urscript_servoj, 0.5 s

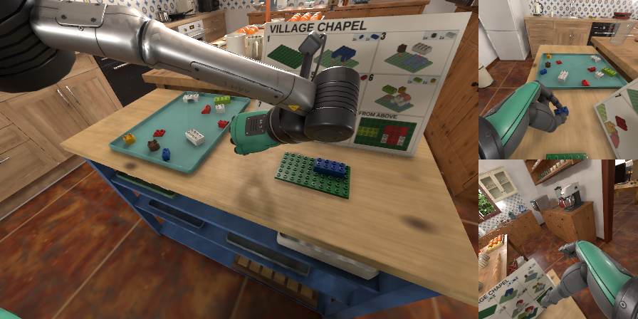R joints 43 109 32 119 -89 82 -65, 467 -318 424, 72 43 -54, 50 -87 -1, 96, tips 15 -12 123, 21 106 124, 4 106 125, -13 107 122, -28 104 102. L joints 140 17 -114 109 -99 108 10, 550 100 90, 61 7 -79, 10 -100 -1, 3, tips 17 -34 124, 16 -59 125, 7 -45 63, -11 -43 56, -22 -42 51. Torso joints 107. Base. Head 16 26. Camera 229 25 336, 68 25 -69, 26 -96 -9
servoj([0.7539, 1.9031, 0.5579, 2.0763, -1.5550, 1.4345, -1.1341]) # right
rq_move(0) # right
set_thumb([0.015, -0.012, 0.123]) # right
set_index([0.021, 0.106, 0.124]) # right
set_middle([0.004, 0.106, 0.125]) # right
set_ring([-0.013, 0.107, 0.122]) # right
set_little([-0.028, 0.104, 0.102]) # right
servoj([2.4383, 0.3049, -1.9963, 1.9097, -1.7269, 1.8855, 0.1784]) # left
rq_move(247) # left
set_thumb([0.017, -0.034, 0.124]) # left
set_index([0.016, -0.059, 0.125]) # left
set_middle([0.007, -0.045, 0.063]) # left
set_ring([-0.011, -0.043, 0.056]) # left
set_little([-0.022, -0.042, 0.051]) # left
set_torso([0.107])
set_base([0.000, 0.000, 0.0000])
set_head([0.2776, 0.4529])

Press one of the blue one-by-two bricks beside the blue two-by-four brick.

servoj([2.3654, 0.0298, -1.9059, 1.8076, -1.7145, 1.8852, 0.2271]) # left
rq_move(255) # left
set_thumb([0.018, -0.049, 0.119]) # left
set_index([0.019, -0.044, 0.120]) # left
set_ring([-0.010, -0.042, 0.056]) # left
set_base([0.000, 0.000, -0.0002])
set_head([0.2754, 0.4540])
